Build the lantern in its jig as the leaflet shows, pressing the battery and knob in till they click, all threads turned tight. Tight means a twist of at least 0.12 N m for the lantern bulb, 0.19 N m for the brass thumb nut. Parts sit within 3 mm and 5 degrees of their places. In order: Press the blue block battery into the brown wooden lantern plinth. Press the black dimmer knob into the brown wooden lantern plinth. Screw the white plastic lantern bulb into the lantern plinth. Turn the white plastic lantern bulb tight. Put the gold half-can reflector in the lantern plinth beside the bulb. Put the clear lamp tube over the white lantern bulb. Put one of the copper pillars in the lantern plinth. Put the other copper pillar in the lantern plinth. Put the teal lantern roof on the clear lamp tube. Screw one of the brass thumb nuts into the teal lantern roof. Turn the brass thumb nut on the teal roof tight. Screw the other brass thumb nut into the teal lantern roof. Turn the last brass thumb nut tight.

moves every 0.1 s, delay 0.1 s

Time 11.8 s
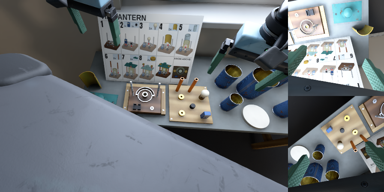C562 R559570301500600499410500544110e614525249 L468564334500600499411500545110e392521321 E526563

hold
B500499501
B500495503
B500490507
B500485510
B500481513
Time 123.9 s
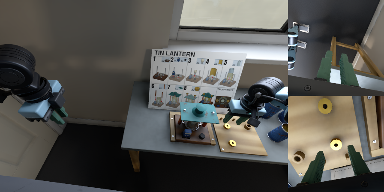C550 R600631323500600500401500515046e630551258 L432595307500600500504500600017e365530269 E506550

R499512498
R499517499
R499518500
R500517500
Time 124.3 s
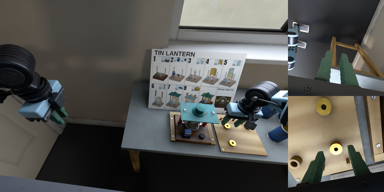C550 R599637322500600500401500515046e630553258 L432595307500600500504500600017e365530269 E506550

R500513500
R500508500
R500503500
hold
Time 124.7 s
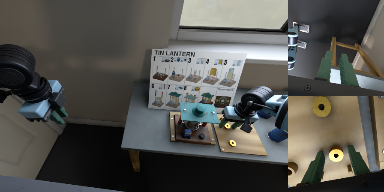C550 R599642322500600500401500514046e629556259 L432595307500600500504500600017e365530269 E506550

R500499500500501500473
hold
R500500500
hold
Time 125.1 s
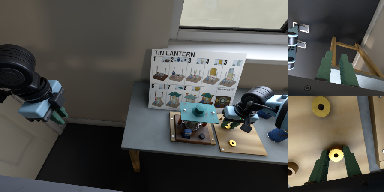C550 R599641322500600500401500515026e629556259 L432595307500600500504500600017e365530269 E506550

R500499500
R500492500
R500483500
R500479500500500500490
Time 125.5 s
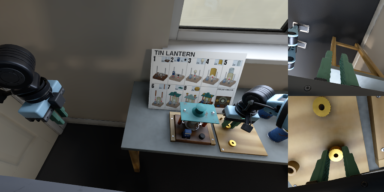C550 R599639322500600500401500515025e629555259 L432595307500600500504500600017e365530269 E506550

R500481500
R500488500
hold
hold
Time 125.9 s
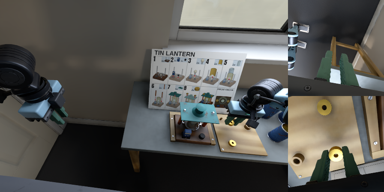C550 R599633322500600500401500515025e630552257 L432595307500600500504500600017e365530269 E506550

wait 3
R496491500500499500500
R491481501500498500500
R483465502500497500500
R477454502500496500500
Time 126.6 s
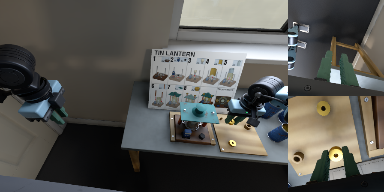C550 R598629322500600500401500514025e630551257 L432595307500600500504500600017e365530269 E506550

R471447502500495500500e496478509
R467448503500494500500e492477514
R460454504499493500500
R455463504499492500500
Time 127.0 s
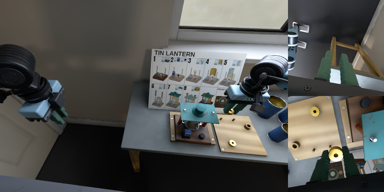C550 R584605324500600501400500506025e627541263 L432595307500600500504500600017e365530269 E506550

R459473504500493500500
R467484503500494501500
R465492503500494501500
R458497504500493500500
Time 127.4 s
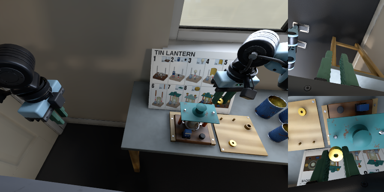C550 R569596325500600500400500497025e622538270 L432595307500600500504500600017e365530269 E506550

R452500505500492500500e471496525
R453502505500492500500
R463508504500493500500
R474515503500495500500
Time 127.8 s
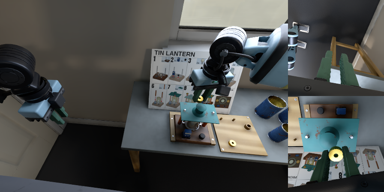C550 R550595328500600500401500485025e610537280 L432595307500600500504500600017e365530269 E506550

R486518502
R495518501
R499512500
hold
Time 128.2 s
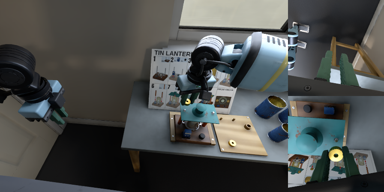C550 R543602328500600500402500481025e604541284 L432595307500600500504500600017e365530269 E506550

R500499500
hold
hold
hold
R500504495
